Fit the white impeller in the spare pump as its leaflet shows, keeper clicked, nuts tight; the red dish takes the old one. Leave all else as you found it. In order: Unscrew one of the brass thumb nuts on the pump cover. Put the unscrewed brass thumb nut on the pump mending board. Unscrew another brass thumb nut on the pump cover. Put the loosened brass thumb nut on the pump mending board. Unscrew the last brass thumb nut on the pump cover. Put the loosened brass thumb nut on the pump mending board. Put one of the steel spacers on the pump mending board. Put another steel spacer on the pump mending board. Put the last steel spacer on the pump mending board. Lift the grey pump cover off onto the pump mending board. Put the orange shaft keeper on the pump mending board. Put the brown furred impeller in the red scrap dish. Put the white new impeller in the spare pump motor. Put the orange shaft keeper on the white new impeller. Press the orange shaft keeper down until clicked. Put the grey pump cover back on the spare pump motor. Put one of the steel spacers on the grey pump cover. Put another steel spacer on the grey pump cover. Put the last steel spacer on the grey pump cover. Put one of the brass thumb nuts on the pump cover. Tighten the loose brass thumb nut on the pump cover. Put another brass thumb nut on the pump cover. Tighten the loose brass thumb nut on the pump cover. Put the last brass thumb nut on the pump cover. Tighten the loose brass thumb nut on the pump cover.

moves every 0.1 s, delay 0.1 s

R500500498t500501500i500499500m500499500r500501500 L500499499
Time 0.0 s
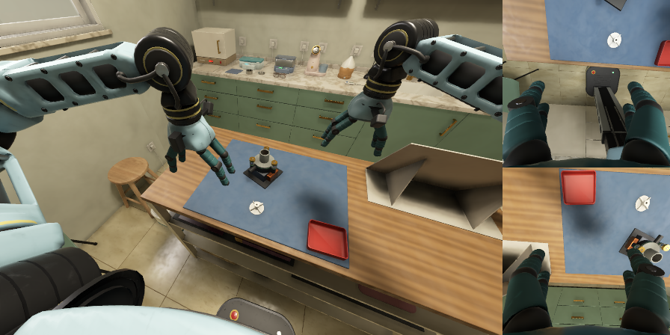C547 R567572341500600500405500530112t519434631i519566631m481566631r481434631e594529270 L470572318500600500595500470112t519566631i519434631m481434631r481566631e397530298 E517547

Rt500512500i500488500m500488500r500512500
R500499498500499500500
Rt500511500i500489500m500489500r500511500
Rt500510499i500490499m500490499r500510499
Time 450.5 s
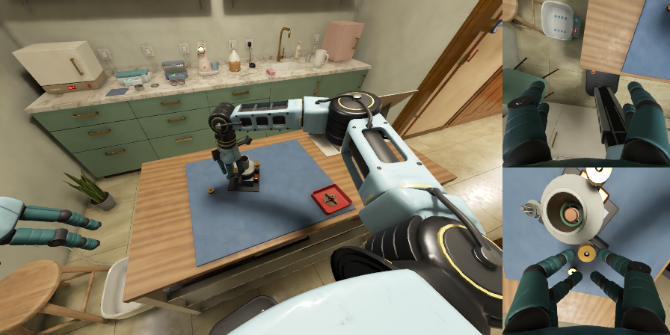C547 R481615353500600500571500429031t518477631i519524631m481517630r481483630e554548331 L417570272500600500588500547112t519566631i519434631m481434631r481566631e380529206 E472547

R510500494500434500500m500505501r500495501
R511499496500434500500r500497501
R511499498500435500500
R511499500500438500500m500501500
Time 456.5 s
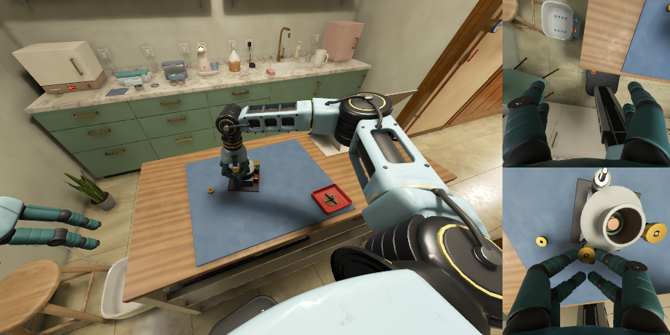C547 R485615352500600500600500497018t518483630i519518631m481507627r481495627e557548330 L417570272500600500588500547112t519566631i519434631m481434631r481566631e380529206 E472547

R490499502500565500500m500491496
R491499504500565500500e487498501
R492499506500565500500t500512496m500492496e489496500
R494499507500565500500
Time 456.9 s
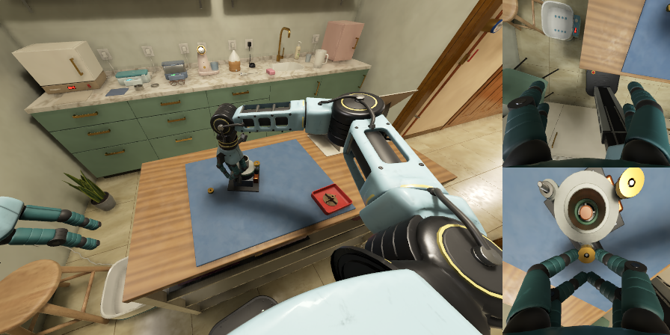C547 R482615353501600500571499430018t519483630i519518631m481507627r481495627e553547331 L417570272500600500588500547112t519566631i519434631m481434631r481566631e380529206 E472547

R495499508501565500500
R497499508501562500500
R498499505501544500500
R499499503500524500500
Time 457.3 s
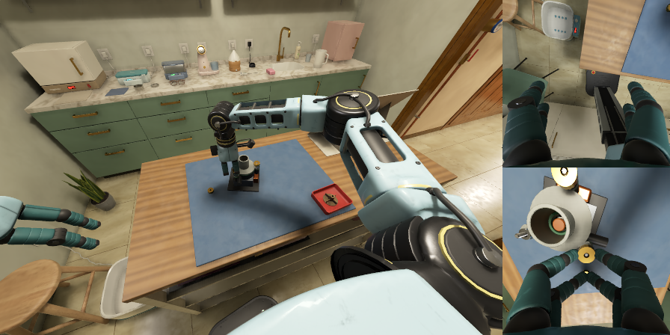C547 R480615356501600500510500400018t518483630i519517631m481507627r481495627e551547331 L417570272500600500588500547112t519566631i519434631m481434631r481566631e380529206 E472547

R500499500
hold
hold
hold
Rt500506498i500489497m500496498r500504498
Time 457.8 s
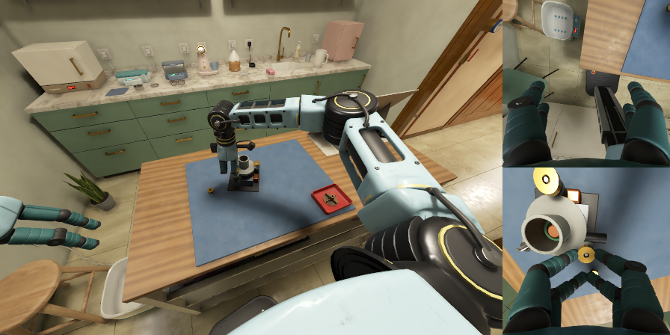C547 R480615357501600500502500400018t518483631i519517631m481507627r481495627e551547331 L417570272500600500588500547112t519566631i519434631m481434631r481566631e380529206 E472547

R500499498500495500500t499500500i500501500m500499500r500499500
R501499495500477500500t500498500i500502500m500502500r500498500
R502499492500457500500t500496500i500504500m500504500r500496500
R504500490500442500500t500495500i500505499m500509501r500490501
R506500490500436500500t500495500m500511502r500488502e506500500
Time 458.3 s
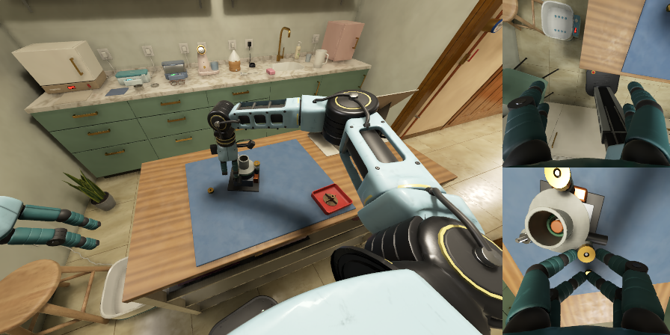C547 R480615355501600500531500405025t518480631i519521631m481509628r481492628e552547331 L417570272500600500588500547112t519566631i519434631m481434631r481566631e380529206 E472547

R508500491500435500500t500498500i500501500m500510503r500488503e507500500
R509499493500435501500m500507502e511499499
R510500494500434501500t500501500m500505501r500495501e511500499
R511499496500434500500m500503501r500497501
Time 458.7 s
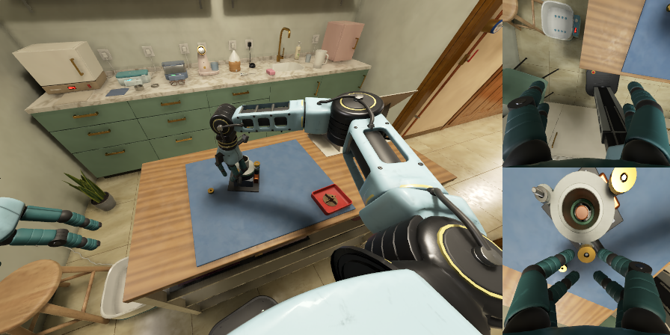C547 R482616353500600500588500452030t518477631i519523631m481520630r481480630e555547331 L417571272500600500588500547112t519566631i519434631m481434631r481566631e380529206 E472547

R511499498500434500500
R511499499500438500500
R508500500500456500500
R505500500500476500500
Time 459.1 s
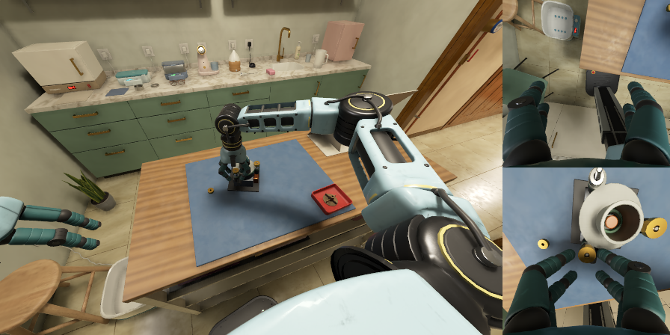C547 R486615352500600500597500524029t518477631i519523631m481522631r481478631e559548330 L417570272500600500588500547112t519566631i519434631m481434631r481566631e380529206 E472547

hold
hold
hold
hold
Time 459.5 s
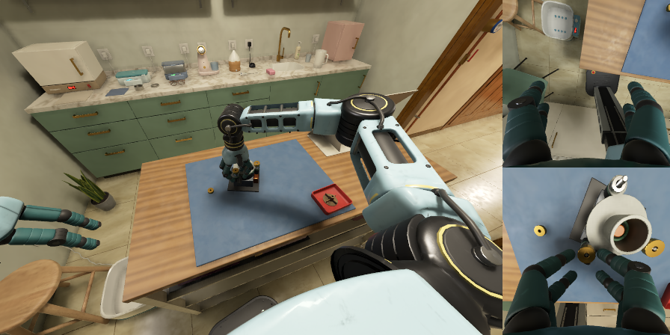C547 R487615352500600500593500536029t518477631i519523631m481522631r481478631e559548330 L417570272500600500588500547112t519566631i519434631m481434631r481566631e380529206 E472547

Rt500504500i500495500m500495500r500505500
R500499499501501500500
R500499499501502500500t500504500i500495500m500495500r500505500
R500499499500502500500t500504500i500499500m500495500r500505500
R500499499500502500500t500504500
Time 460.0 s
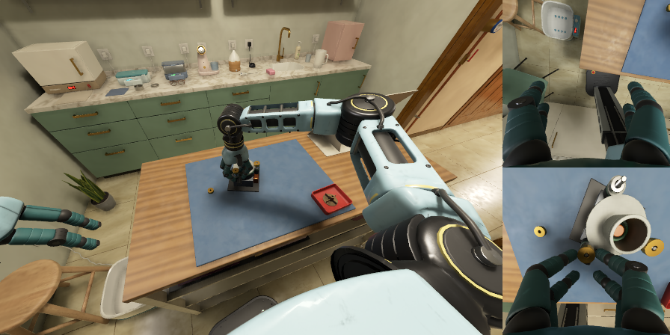C547 R486615352500600501594500535022t518481631i519520632m481517631r481483631e559548330 L417570272500600500588500547112t519566631i519434631m481434631r481566631e380529206 E472547

R499500499500506500500t500502499i500494498m500496499r500504499
R497500498500523500500t500506497i500485495m500490496r500510496
R494500498500542500500t500510495i500478491m500484492r500516492
R492499499500556500500t500511496i500478491m500485493r500515493
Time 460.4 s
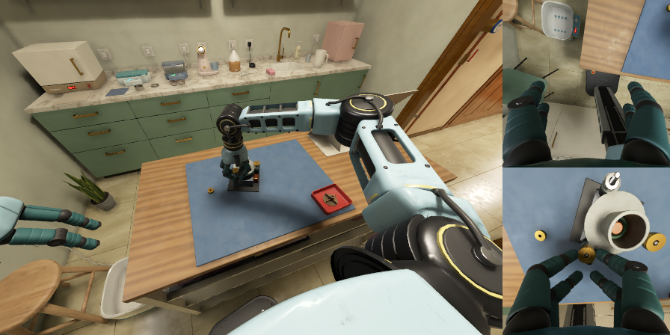C547 R485615352500600500599500514019t518483630i519518631m481508628r481492628e558548330 L417570272500600500588500547112t519566631i519434631m481434631r481566631e380529206 E472547

R490499500500562500500t500512496m500489495r500511495e488497501
R490499502500564500500r500508496e487497501
R491499504500565500500e487498501
R492499505500565501500m500492496e488499501
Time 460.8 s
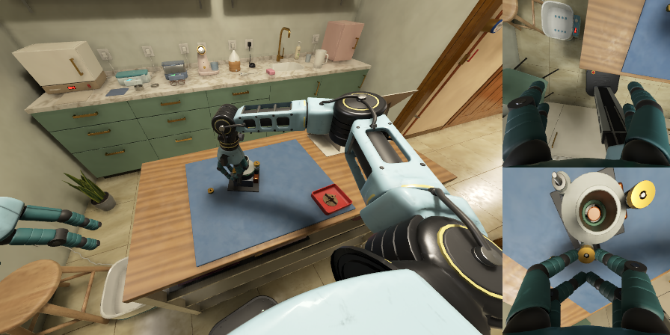C547 R482616353501600500583499444019t518483630i519518631m481506627r481494627e554547331 L417571272500600500588500547112t519566631i519434631m481434631r481566631e380529206 E472547

R493499507501565500500e490498500
R495499508501565500500
R497499508501562500500
R498499506500544500500
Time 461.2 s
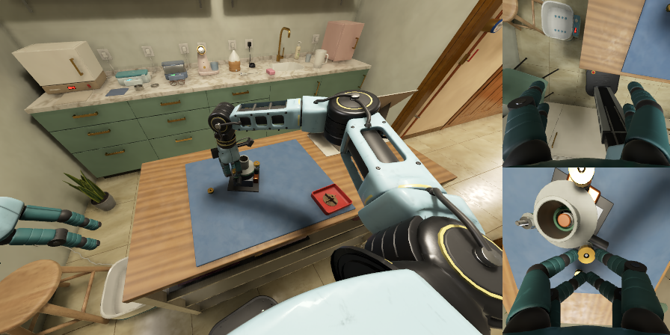C547 R480616356501600500523500403019t518483630i519518631m481506627r481494627e551547331 L417570272500600500588500547112t519566631i519434631m481434631r481566631e380529206 E472547

R499499503500524500500
hold
hold
hold
